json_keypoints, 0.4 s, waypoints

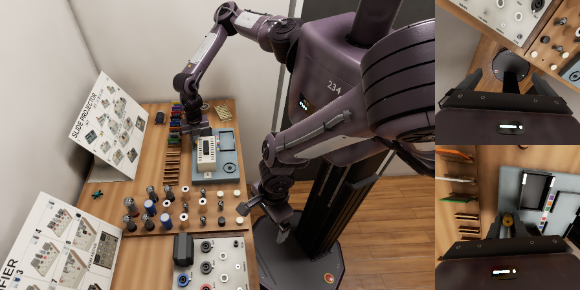R 340 -399 62, 0 0 -100, -98 17 0, 29. L 305 97 197, 0 0 -100, 8 -100 0, 110. Base. Camera 540 369 864, -24 -64 -73, -92 40 -4
{"right": {"points": [340.7, -399.0, 181.7, 364.2, -403.2, 61.6, 316.2, -394.7, 61.8]}, "left": {"points": [305.2, 96.6, 317.0, 310.0, 32.2, 196.8, 299.6, 161.8, 197.2]}, "base": [0.0, 0.0, 0.000]}

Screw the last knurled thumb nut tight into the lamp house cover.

{"right": {"points": [338.1, -407.2, 253.2, 361.9, -410.3, 133.1, 313.6, -403.9, 133.3]}, "left": {"points": [305.2, 96.8, 317.0, 310.1, 32.3, 196.8, 299.6, 161.9, 197.2]}}
